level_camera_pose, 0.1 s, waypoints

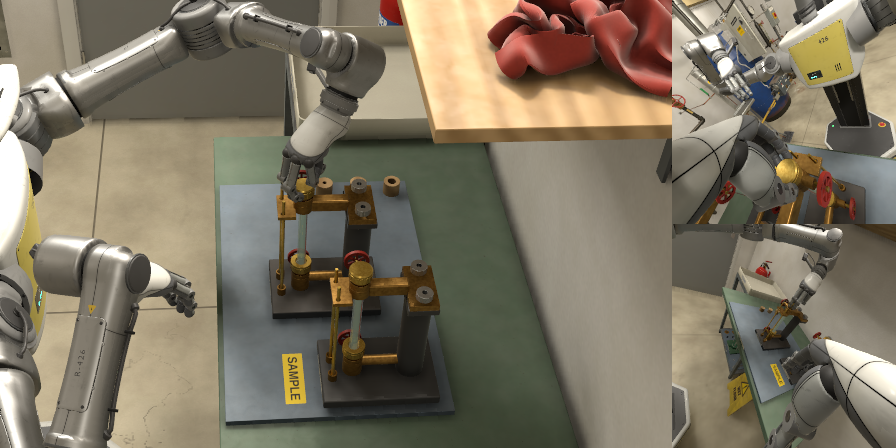R -220 1175 1030, 0 100 0, 70 0 71, 104, tips 9 -10 133, 25 112 135, 7 113 135, -11 113 131. L 7 1193 1370, 1 100 0, 63 -1 78, 31, tips 15 -27 134, 26 -74 135, 7 -74 135, -11 -47 60. Base. Camera 1472, 3 68 73, 100 -5 0
R445794507500600500570500571104t500500500i500500500m500500500r500500500 L502798593501600500563499578031t500500500i500500500m500500500r500500500 B500500500

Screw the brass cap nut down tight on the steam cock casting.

R445794508500600500571500570104 L501798593501600500567499574017t500500499m500501499
